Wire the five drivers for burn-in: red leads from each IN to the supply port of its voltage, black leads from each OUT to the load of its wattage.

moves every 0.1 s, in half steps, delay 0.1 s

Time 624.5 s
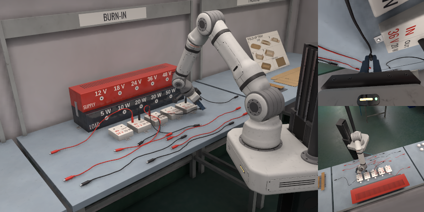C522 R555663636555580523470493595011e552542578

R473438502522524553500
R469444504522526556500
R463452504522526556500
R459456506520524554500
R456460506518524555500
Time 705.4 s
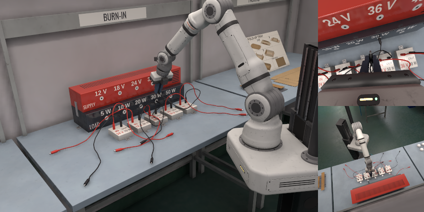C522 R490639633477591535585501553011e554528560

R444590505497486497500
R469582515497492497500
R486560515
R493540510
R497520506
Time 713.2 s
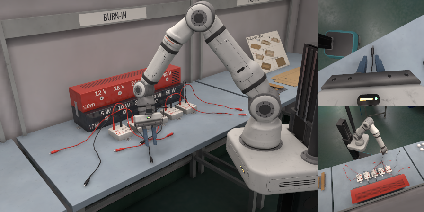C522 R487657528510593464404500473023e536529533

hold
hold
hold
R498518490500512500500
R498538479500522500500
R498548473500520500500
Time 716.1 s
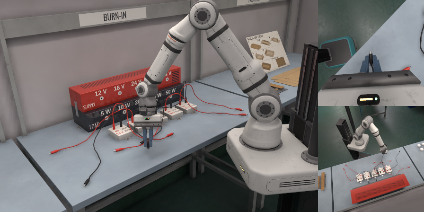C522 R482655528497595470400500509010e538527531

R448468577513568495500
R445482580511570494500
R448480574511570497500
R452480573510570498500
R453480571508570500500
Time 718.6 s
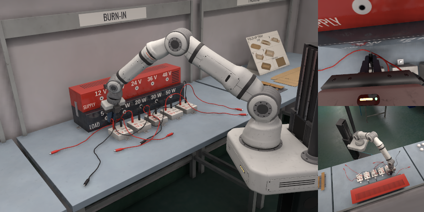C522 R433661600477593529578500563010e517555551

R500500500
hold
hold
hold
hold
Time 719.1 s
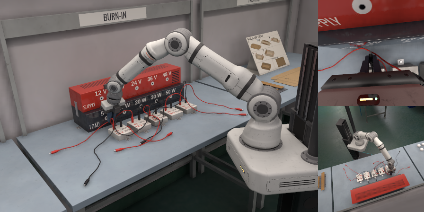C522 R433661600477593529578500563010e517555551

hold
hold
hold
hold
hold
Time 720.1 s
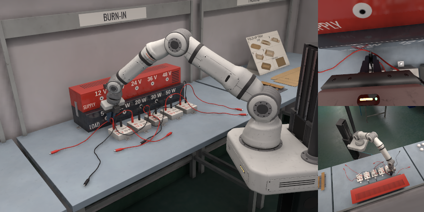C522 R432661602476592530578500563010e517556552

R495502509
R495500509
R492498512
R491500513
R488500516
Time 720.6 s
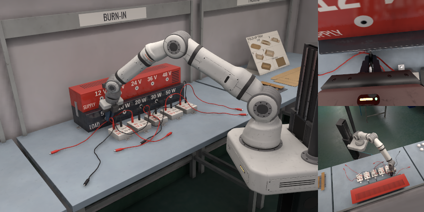C522 R430661604476592530578500563010e516558553

R487500517
R487500517
R491500513
R495500509
R497500506
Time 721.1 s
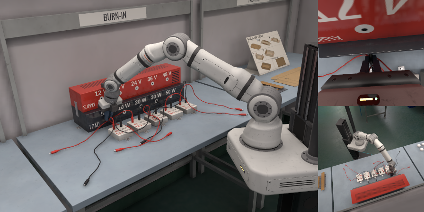C522 R429661605476593530578500563010e515560554

R501500501
R503498497
hold
R504498496
hold
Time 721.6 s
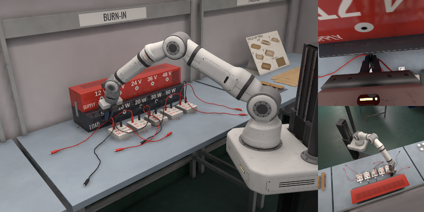C522 R429661605475592531578500563010e516559553

hold
R501498501
R499498504500500500513
hold
R500498503
hold
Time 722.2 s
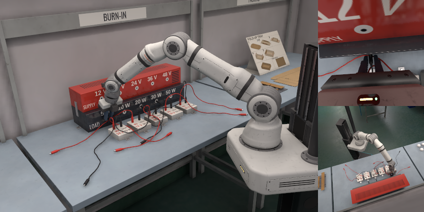C522 R429661606475592531578500563022e516559554

R500500497
hold
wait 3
R503492497
R505478494
R511446483
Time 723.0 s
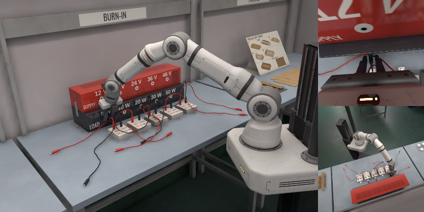C522 R429661605475592531578500563023e516559553

R517418467500494497500
R517412437501474493500
R514424409501454487500
R506450388499442483500
R501474381498434482500
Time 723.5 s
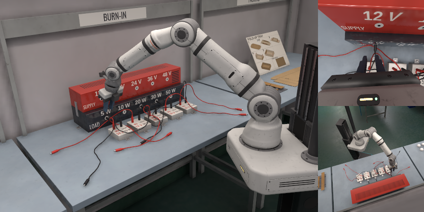C522 R433642592474593527565496576023e524544545

R497492383498432482500
R494500388498430485500
R494502391497430486500
R495504394495430487500
R495504397494430492500
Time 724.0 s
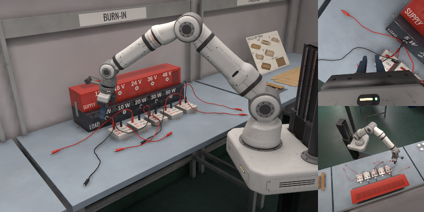C522 R432639561477597509506492600023e525539535

R495504400493430493500
R495502400493430496500
R495502400493430499500
R496502398490430502500
R496502395489430503500
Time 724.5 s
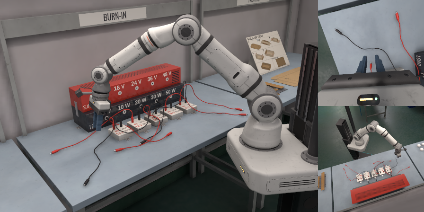C522 R430640533483598490442498582023e523540527

R495506394489430506500
R496514393488430508500
R496534393488432508500
R495554400486438506500
R497566432489454503500
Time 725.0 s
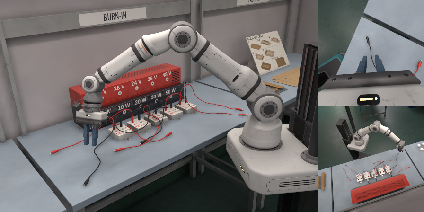C522 R429644504491595470404500529023e517546519

R499566469492472500500
R501544490494486500500
R500520497
R500506500
R501504501
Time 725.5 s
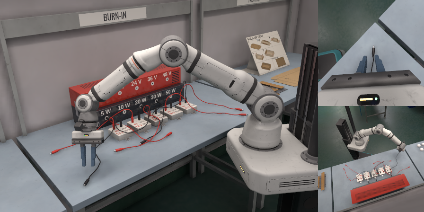C522 R428657494498593463400500504023e510556516

hold
R500500500
hold
hold
R494520489500512500500
R488538478500524500500
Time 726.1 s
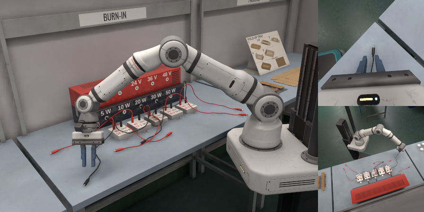C522 R428658494498593463400500504023e510556516

R488548475500522500500
R491544478500516500500
R495536485
R498528490
R500520497
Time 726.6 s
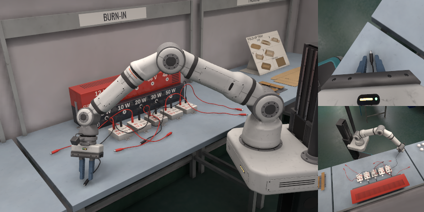C522 R426669488493593463402500520023e507562513

R500514500
hold
hold
R500502500500500500477
hold
hold
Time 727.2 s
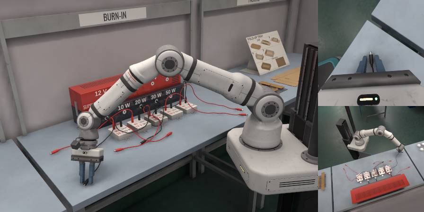C522 R426672488493593463402500520023e506563512

hold
R499502501
hold
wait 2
R500496503
R502484504
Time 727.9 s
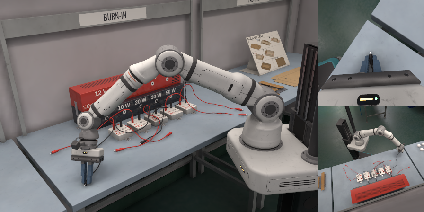C522 R426672488493593463402500520011e506563512

R502452510501506501500
R505424521503512503500
R513412545506524500500
R521418571507536495500
R525444597507546493500
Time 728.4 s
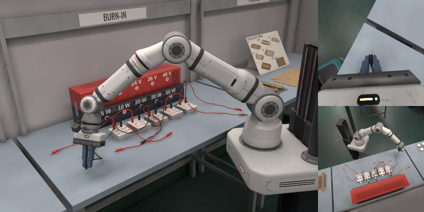C522 R428656495487594468406499534011e512552515

R530470615508552491500
R532482622510556490500
R532482622508560491500
R532480622508562494500
R532480622507564495500
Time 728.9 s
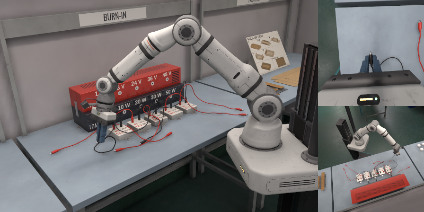C522 R436647527481597483436501577011e523540525

R532480622507566498500
R532482622508566500500
R533480620506564503500
R532480622506564505500
R532480622505566507500
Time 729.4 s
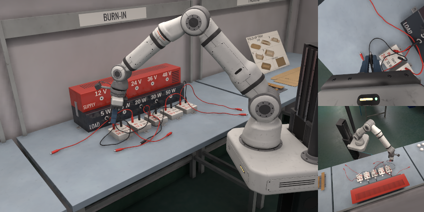C522 R445642560476597501492497600011e532533535

R532482622505564510500
R532484622503562511500
R532486622503560511500
R532494622503556511500
R529510619503554511500
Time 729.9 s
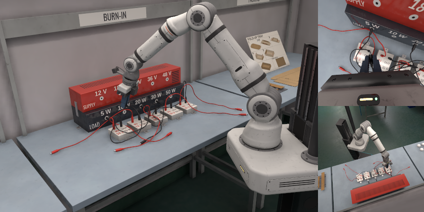C522 R454638593473594520549496587011e538531545

R517544606500548508500
R502576583499538504500
R491588557499526501500
R487582532499516501500
R488560516
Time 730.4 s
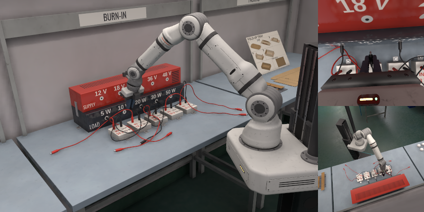C522 R456654616477593528577500564011e533541558

R492538509
R496518504
R499506501
R500502500
R500504500
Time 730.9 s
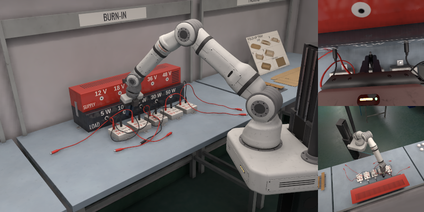C522 R455661618477593529578500563011e528548561

hold
hold
hold
R493500505
R489500509
R490502510
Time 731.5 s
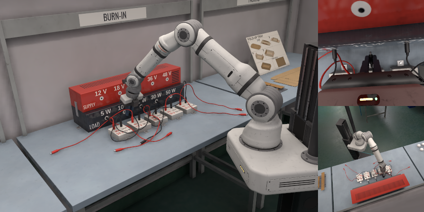C522 R454662618477593529578500563011e528549561

R492500509
R493498507
R493498507
R492500512
R491500513
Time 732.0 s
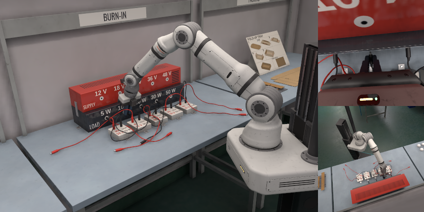C522 R452662621477593528578500563011e527551562

R486502515
R485502516
R487502517
hold
R493502507
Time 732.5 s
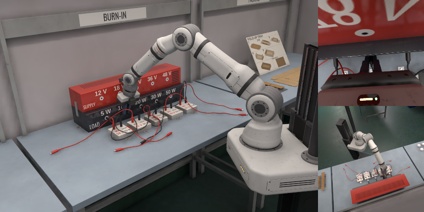C522 R450661623478594528578500563011e526553564

R496502504
R500502500
R503502497
hold
hold
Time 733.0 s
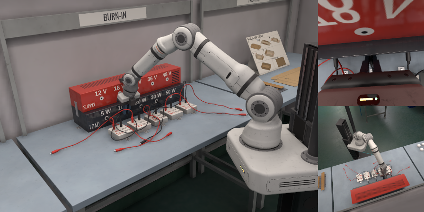C522 R450662623477593529578500563011e526552563

R500502500
R497502503499500499512
hold
R499502501
hold
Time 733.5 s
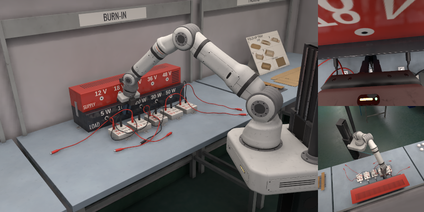C522 R450662623477593528578500563016e526553564

hold
hold
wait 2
R503492497
R504480496
R509452487
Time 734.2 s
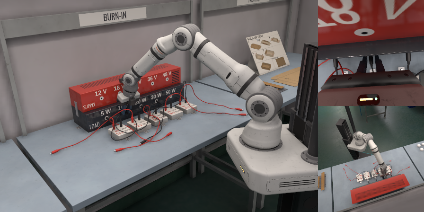C522 R450661623477593528578500563023e526552563

R520426475500504500500
R541414456494522503500
R560422441489542506500
R572446431487556505500
R579470423486564501500
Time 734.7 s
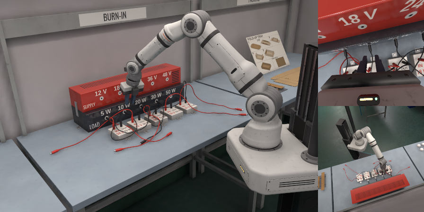C522 R459643614479594528587504549023e536537555

R578488422487566499500
R576498426487566499500
R578504428491568497500
R578506428496568496500
R579510423498568496500
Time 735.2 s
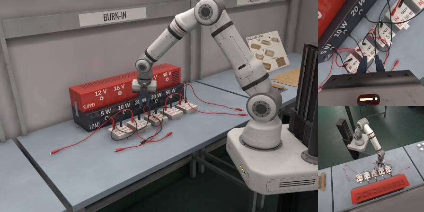C522 R480639593496596527599507490023e546525543

R582518423501566496500
R582538429504564490500
R574560438506558484500
R548570463506544484500
R522566488504530487500
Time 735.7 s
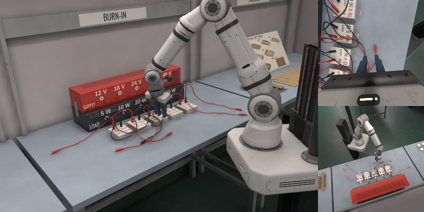C522 R501647574519595526576503435023e548522536

R508542500501518493500
R504520501
R503506500500500500500
R501504501
hold
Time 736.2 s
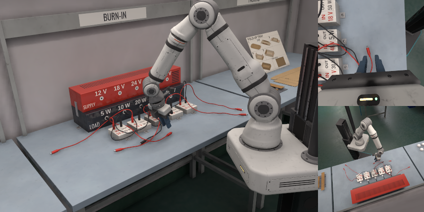C522 R504657572528593525566500425023e539528538

R500500500
hold
hold
R500494500500500500527
R500484500
R503460497
